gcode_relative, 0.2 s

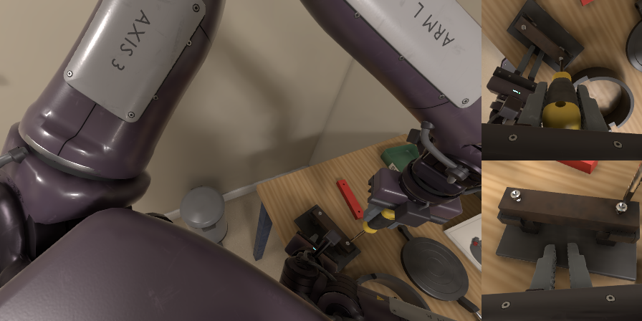R 386 -15 884, 73 -6 -68, -8 -100 -1, 13. L 410 -74 1088, 0 1 -100, 28 -96 0, 33. Base. Camera 112 43 1508, 48 36 -80, 60 -80 0

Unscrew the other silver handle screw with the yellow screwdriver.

T2 G91 G1 X-0.7 Y-1.1 Z-0.3 A0.2 B0.1 C-23.7 S0.2
